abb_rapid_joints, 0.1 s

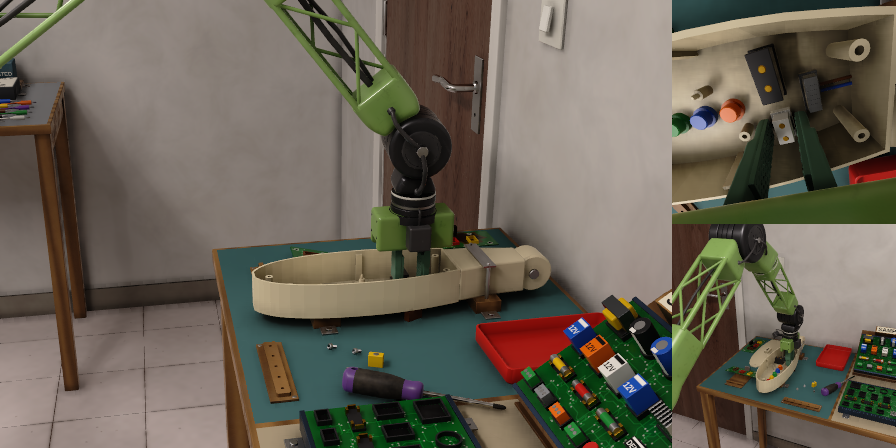R joints 4 48 93 1 39 84, 924 -64 826, 0 1 -100, 100 1 0, 25. Torso joints 593. Base. Camera 583 -1248 1414, 18 92 -36, 98 -19 0
MoveAbsJ [4.5,48.2,93.4,1.3,38.8,84.1], vmax, fine, tool0;
g_MoveTo 24.5;
Set_torso [592.9];
Set_base [0.0,0.0,0.0];

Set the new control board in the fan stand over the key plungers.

MoveAbsJ [4.5,48.2,93.3,1.5,38.7,83.9], vmax, fine, tool0;
